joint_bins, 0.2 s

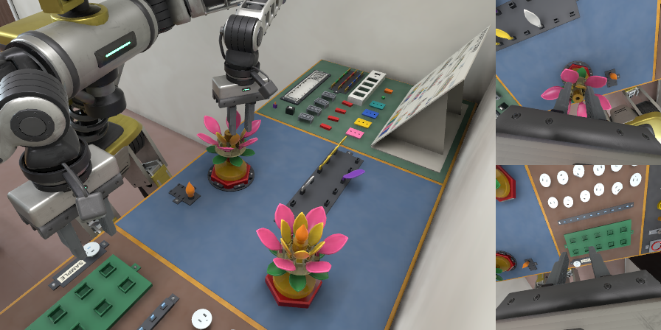R joints 107 84 -85 129 -74 106 59, 300 -330 237, 0 0 -100, -21 -98 0, 38. L joints 106 30 -99 117 -76 83 -139, 347 66 180, -3 -1 -100, -69 -72 3, 27. Torso joints 394. Base. Camera 607 -522 633, -28 69 -66, 92 39 1

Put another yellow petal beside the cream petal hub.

128 129 128 128 128 128 128 89 129 137 123 107 128 131 114 62 129 128 128 128
